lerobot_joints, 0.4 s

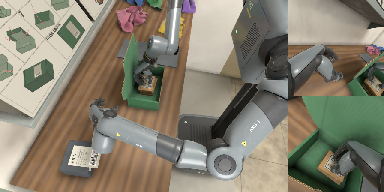R joints 75 45 -102 114 49 -60 105, 471 -12 65, -32 9 -94, 94 -5 -33, 25, tips 17 25 124, 25 66 124, 6 67 124, -15 69 121. L joints 27 46 -23 79 105 -57 2, 608 184 128, -28 -77 -58, -95 31 5, 47, tips 17 -15 124, 26 -79 125, 6 -78 124, -15 -79 121. Torso joints 696. Base. Camera 424 581 808, 5 -56 -83, -99 -11 2
{"right_j1.pos": 75.3, "right_j2.pos": 44.8, "right_j3.pos": -102.3, "right_j4.pos": 113.9, "right_j5.pos": 49.2, "right_j6.pos": -60.4, "right_j7.pos": 104.9, "right_grip.pos": 26, "right_thumb_x.pos": 16.7, "right_thumb_y.pos": 24.9, "right_thumb_z.pos": 123.8, "right_index_x.pos": 25.3, "right_index_y.pos": 66.0, "right_index_z.pos": 123.9, "right_middle_x.pos": 5.6, "right_middle_y.pos": 67.3, "right_middle_z.pos": 123.7, "right_ring_x.pos": -14.5, "right_ring_y.pos": 68.7, "right_ring_z.pos": 120.8, "left_j1.pos": 27.2, "left_j2.pos": 45.8, "left_j3.pos": -23.3, "left_j4.pos": 79.2, "left_j5.pos": 105.0, "left_j6.pos": -57.4, "left_j7.pos": 2.4, "left_grip.pos": 49, "left_thumb_x.pos": 17.0, "left_thumb_y.pos": -15.1, "left_thumb_z.pos": 123.6, "left_index_x.pos": 26.4, "left_index_y.pos": -78.6, "left_index_z.pos": 124.6, "left_middle_x.pos": 5.6, "left_middle_y.pos": -78.5, "left_middle_z.pos": 124.5, "left_ring_x.pos": -15.4, "left_ring_y.pos": -78.7, "left_ring_z.pos": 121.0, "t1.pos": 696.0, "forward.pos": 0.0, "left.pos": 0.0, "turn_left.pos": 0.0}

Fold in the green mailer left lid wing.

{"right_j1.pos": 74.5, "right_j2.pos": 44.1, "right_j3.pos": -102.8, "right_j4.pos": 112.5, "right_j5.pos": 49.7, "right_j6.pos": -59.5, "right_j7.pos": 104.3, "right_grip.pos": 41, "right_thumb_x.pos": 16.6, "right_thumb_y.pos": 25.1, "right_thumb_z.pos": 123.8, "right_index_x.pos": 27.3, "right_index_y.pos": 83.0, "right_index_z.pos": 126.0, "right_middle_x.pos": 5.6, "right_middle_y.pos": 79.2, "right_middle_z.pos": 127.7, "right_ring_x.pos": -14.6, "right_ring_y.pos": 68.7, "right_ring_z.pos": 120.9, "left_j1.pos": 26.5, "left_j2.pos": 44.6, "left_j3.pos": -25.8, "left_j4.pos": 83.7, "left_j5.pos": 101.6, "left_j6.pos": -53.6, "left_j7.pos": 6.9, "left_grip.pos": 49, "left_thumb_x.pos": 17.1, "left_thumb_y.pos": -14.3, "left_thumb_z.pos": 123.6, "left_index_x.pos": 26.2, "left_index_y.pos": -78.8, "left_index_z.pos": 124.6, "left_middle_x.pos": 5.6, "left_middle_y.pos": -78.6, "left_middle_z.pos": 124.5, "left_ring_x.pos": -15.8, "left_ring_y.pos": -78.6, "left_ring_z.pos": 120.9, "t1.pos": 695.1, "forward.pos": 0.0, "left.pos": 0.0, "turn_left.pos": 0.0}
